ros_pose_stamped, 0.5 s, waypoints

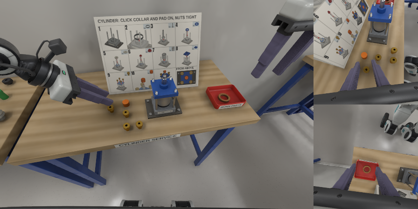R 463 -322 199, 0 0 -100, -19 98 0, 62. L 458 185 84, 31 -51 -80, -85 -53 0, 37. Base. Head 0 50. Camera 147 1 424, 64 1 -77, 1 -100 0
right_pose: {position: {x: 0.4629, y: -0.3222, z: 0.1985}, orientation: {x: -0.096, y: 0.995, z: -0.001, w: 0.000}}
right_gripper: {position: 0.0622}
left_pose: {position: {x: 0.4580, y: 0.1848, z: 0.0841}, orientation: {x: 0.829, y: -0.463, z: 0.273, w: 0.152}}
left_gripper: {position: 0.0369}
base: {forward: 0.0000, left: 0.0000, turn_left: 0.000}
head: {pan: 0.009, tilt: 0.878}

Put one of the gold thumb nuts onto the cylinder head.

right_pose: {position: {x: 0.4630, y: -0.3223, z: 0.1985}, orientation: {x: -0.096, y: 0.995, z: -0.001, w: 0.000}}
left_pose: {position: {x: 0.4610, y: 0.1833, z: 0.0728}, orientation: {x: 0.802, y: -0.590, z: 0.076, w: 0.054}}
base: {forward: -0.0001, left: 0.0000, turn_left: 0.000}
